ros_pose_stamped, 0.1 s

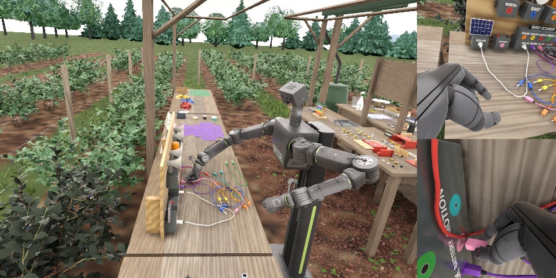R 668 -128 844, 67 72 -19, -9 -17 -98, 3, tips 12 27 105, 14 48 106, 5 37 56, -8 35 50, -18 34 45. L 269 377 1021, -5 -75 -66, -98 -9 18, 12, tips 12 -22 104, 13 -56 105, 5 -37 62, -8 -34 55, -18 -32 50. Base. Camera 653 1443 1739, -7 -93 -35, -100 6 5
right_pose: {position: {x: 0.6682, y: -0.1281, z: 0.8442}, orientation: {x: -0.726, y: 0.263, z: -0.245, w: 0.586}}
right_gripper: {position: 0.0029}
right_thumb: {thumb_x: 0.0119, thumb_y: 0.0269, thumb_z: 0.1054}
right_index: {index_x: 0.0136, index_y: 0.0479, index_z: 0.1065}
right_middle: {middle_x: 0.0053, middle_y: 0.0369, middle_z: 0.0563}
right_ring: {ring_x: -0.0084, ring_y: 0.0348, ring_z: 0.0498}
right_little: {little_x: -0.0183, little_y: 0.0337, little_z: 0.0452}
left_pose: {position: {x: 0.2695, y: 0.3766, z: 1.0208}, orientation: {x: 0.697, y: -0.586, z: 0.243, w: 0.335}}
left_gripper: {position: 0.0119}
left_thumb: {thumb_x: 0.0121, thumb_y: -0.0221, thumb_z: 0.1044}
left_index: {index_x: 0.0128, index_y: -0.0565, index_z: 0.1053}
left_middle: {middle_x: 0.0050, middle_y: -0.0368, middle_z: 0.0619}
left_ring: {ring_x: -0.0080, ring_y: -0.0340, ring_z: 0.0553}
left_little: {little_x: -0.0176, little_y: -0.0323, little_z: 0.0502}
base: {forward: 0.0000, left: 0.0000, turn_left: 0.000}

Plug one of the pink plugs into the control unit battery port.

right_pose: {position: {x: 0.6720, y: -0.1287, z: 0.8452}, orientation: {x: -0.728, y: 0.273, z: -0.239, w: 0.582}}
right_gripper: {position: 0.0003}
right_thumb: {thumb_x: 0.0134, thumb_y: 0.0358, thumb_z: 0.1031}
right_index: {index_x: 0.0149, index_y: 0.0388, index_z: 0.1036}
right_middle: {middle_x: 0.0053, middle_y: 0.0369, middle_z: 0.0564}
right_ring: {ring_x: -0.0085, ring_y: 0.0348, ring_z: 0.0498}
right_little: {little_x: -0.0181, little_y: 0.0336, little_z: 0.0452}
left_gripper: {position: 0.0123}
left_thumb: {thumb_x: 0.0119, thumb_y: -0.0220, thumb_z: 0.1045}
left_index: {index_x: 0.0127, index_y: -0.0561, index_z: 0.1052}
left_middle: {middle_x: 0.0047, middle_y: -0.0370, middle_z: 0.0614}
left_little: {little_x: -0.0174, little_y: -0.0323, little_z: 0.0504}
base: {forward: 0.0000, left: -0.0001, turn_left: 0.000}
